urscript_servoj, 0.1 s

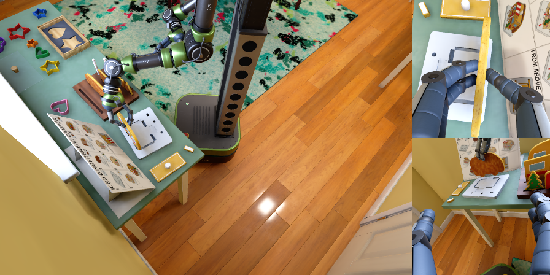R joints -9 -19 73 85 -101 -14, 240 47 926, 27 94 -22, 89 -33 -32, 126, tips 0 -75 146, 12 74 147, -12 74 147. L joints 11 -2 83 -51 -64 -151, 393 440 901, -39 45 -80, 79 61 -3, 5, tips 0 12 145, 12 -10 146, -12 -10 147. Torso joints 803. Base. Camera 109 1047 1927, -5 -48 -88, -100 -1 7
servoj([-0.1648, -0.3269, 1.2708, 1.4848, -1.7659, -0.2361]) # right
rq_move(0) # right
set_thumb([0.000, -0.075, 0.146]) # right
set_index([0.012, 0.074, 0.147]) # right
set_middle([-0.012, 0.074, 0.147]) # right
servoj([0.1888, -0.0358, 1.4535, -0.8822, -1.1196, -2.6392]) # left
rq_move(244) # left
set_thumb([0.000, 0.012, 0.145]) # left
set_index([0.012, -0.010, 0.146]) # left
set_middle([-0.012, -0.010, 0.147]) # left
set_torso([0.803])
set_base([0.000, 0.000, 0.0000])

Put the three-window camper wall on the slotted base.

servoj([-0.1645, -0.3263, 1.2699, 1.4847, -1.7662, -0.2363]) # right
servoj([0.1888, -0.0408, 1.4395, -0.8914, -1.0928, -2.6391]) # left
rq_move(255) # left
set_thumb([0.000, 0.000, 0.140]) # left
set_index([0.012, 0.000, 0.142]) # left
set_middle([-0.012, 0.001, 0.142]) # left
set_base([0.000, 0.000, -0.0001])
